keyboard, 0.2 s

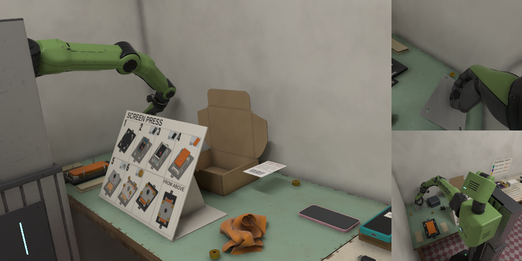R -247 444 1678, -9 99 -11, -67 2 74, 19, tips 15 29 124, 24 63 125, 6 64 125, -10 43 56. Base. Camera 528, -3 26 97, 99 10 0

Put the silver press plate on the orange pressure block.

> r24 x15
